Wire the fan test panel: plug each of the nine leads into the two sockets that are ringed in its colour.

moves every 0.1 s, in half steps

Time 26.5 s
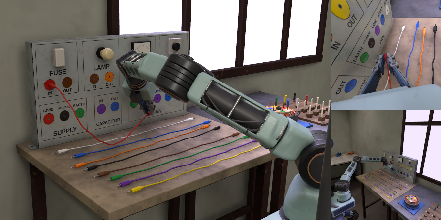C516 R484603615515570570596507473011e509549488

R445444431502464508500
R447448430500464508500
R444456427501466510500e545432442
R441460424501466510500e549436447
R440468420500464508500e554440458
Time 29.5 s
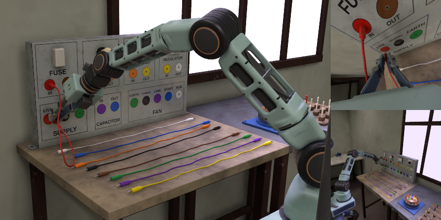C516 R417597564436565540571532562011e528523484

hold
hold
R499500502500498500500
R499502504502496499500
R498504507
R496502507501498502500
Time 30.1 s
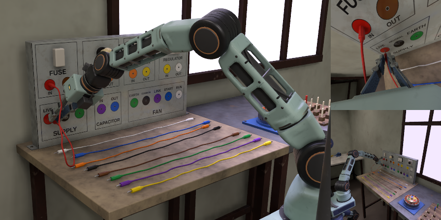C516 R417597565435565539570532564011e528523486

R494500508
R494500508
R492500507
R490500509
R489500512
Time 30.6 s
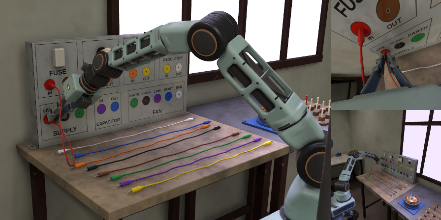C516 R416598567435565538570532564011e527525488

R489498512
R489498512
R486498515
R484498517
R483498520
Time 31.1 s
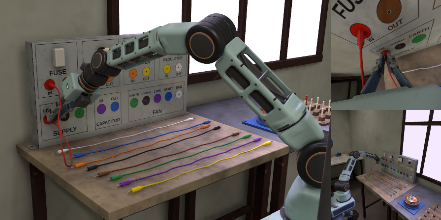C516 R415598567436567537570532564011e526527489

R480498525
R477496528
R478496525
R482498522
hold
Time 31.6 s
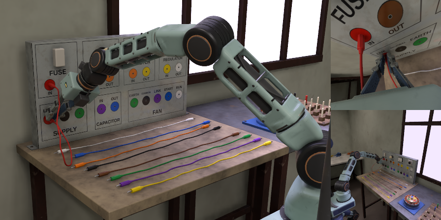C516 R414598569436567537570532564011e525528490

hold
hold
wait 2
R494500506
R500500500
R501500498
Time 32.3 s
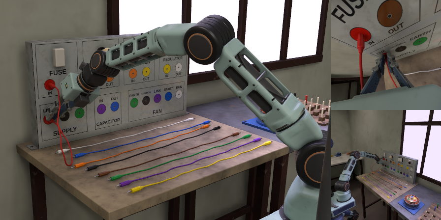C516 R414598569435565538570532564011e526527489

hold
hold
hold
hold
R501498498
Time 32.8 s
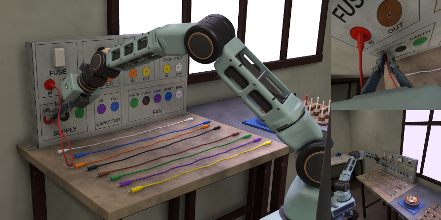C516 R414598569435565539570532564011e526527489

hold
R503498497
hold
hold
R500498500
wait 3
R502500499500500500514
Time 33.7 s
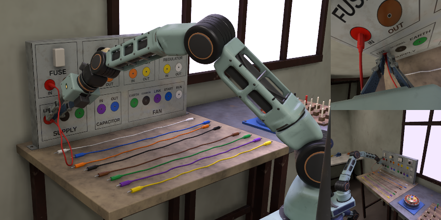C516 R414598569435565539570532564011e526527489

hold
hold
hold
R501498498
R505494494
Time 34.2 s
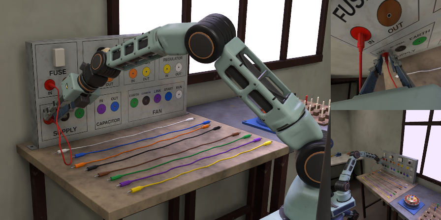C516 R414597569435565539570532564025e526526489

R512488490
R525478486
R538466480
R552450472
R560440463
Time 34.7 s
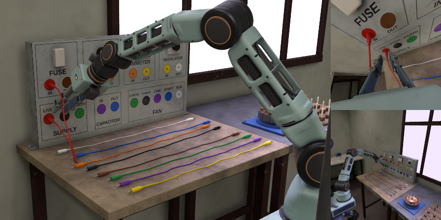C516 R424588563434564539570532564025e534518484

R567434459
R567440467499502498500
R565458486499508496500
R564480510501516496500
R569502535503526495500
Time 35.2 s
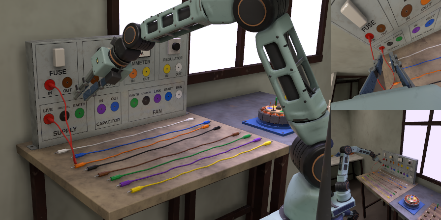C516 R440576558437565543574531560025e550508474

R578514556504534493500
R580520563503536491500
R577520562501536491500e466518462
R578518564502538493500
R576520565502538493500
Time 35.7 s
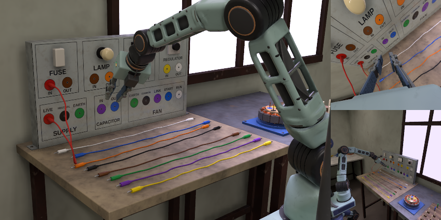C516 R463581576461567563592524531025e544510465

R579520566501536491500
R578520564501536491500
R576520565501536491500
R576520565501536491500
R577520567500538492500
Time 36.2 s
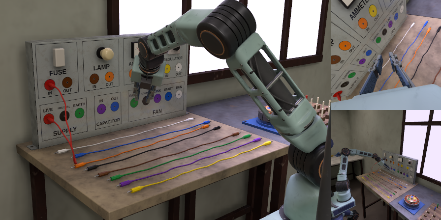C516 R483586591486569571598518502025e531519465

R574522565500536492500
R571522568500536492500
R567524569498536492500
R566526572498536492500
R563528575498536492500
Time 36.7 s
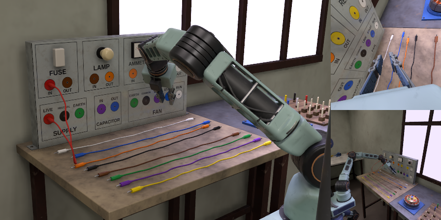C516 R502592610516570570594510468025e518533478

R557528577498536492500
R554530580496534495500
R552532580496534495500
R550530581496534495500
R542530575496530495500
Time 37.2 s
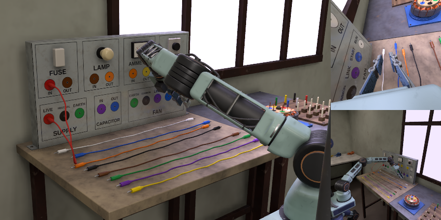C516 R517600631542571557579503438025e515552508

R537528568497526497500
R530526556499522498500
R521522542499516498500
R511516522500508500500
R505512511500502500500
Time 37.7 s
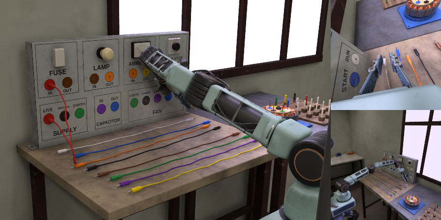C516 R525608644554571546565500424025e528568534

hold
hold
R500498500
hold
hold
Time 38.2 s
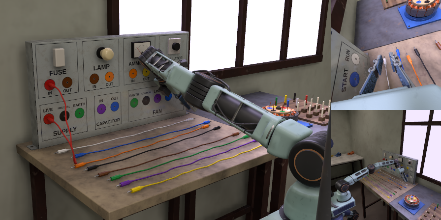C516 R525608644554571546566500425025e528568534

hold
hold
hold
R499500502
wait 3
R496508501
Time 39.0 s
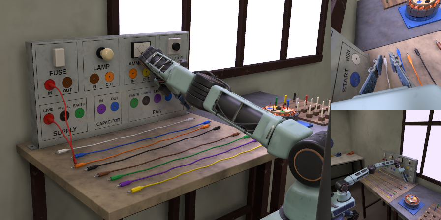C516 R525608645554571546566500425025e529569535

R493520504
R488536508500498500500
R485544511
R490542507
R497532503
